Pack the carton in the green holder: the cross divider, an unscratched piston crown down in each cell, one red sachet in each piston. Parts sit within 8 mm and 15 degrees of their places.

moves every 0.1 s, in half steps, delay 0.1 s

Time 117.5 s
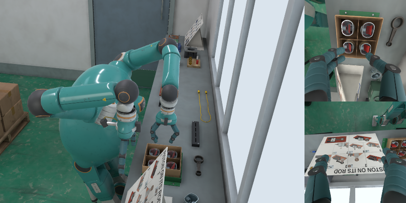C529 R485657446499600500514500599126t500425646i512574647m488574647e417622465 L522697526497600500599503488050t500534645i512467646m488467646e526615596

L482472513499500494500
L489484508
hold
hold
hold
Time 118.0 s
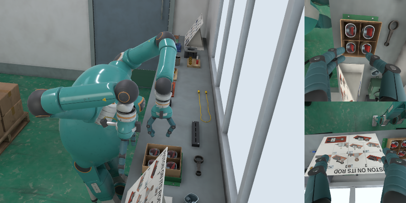C529 R485657446499600500514500599126t500425646i512574647m488574647e417622465 L519692528500600500599500488050t500534645i512467646m488467646e523609599

hold
hold
hold
hold
hold
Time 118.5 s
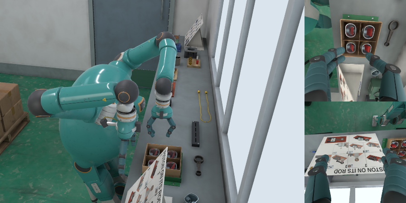C529 R485657446499600500514500599126t500425646i512574647m488574647e417622465 L519692528500600500599500488050t500534645i512467646m488467646e523609599

hold
hold
hold
hold
hold
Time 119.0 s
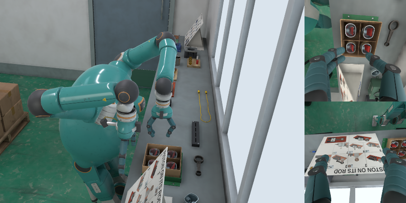C529 R485657446499600500514500599126t500425646i512574647m488574647e417622465 L519692528500600500599500488050t500534645i512467646m488467646e523609599

done
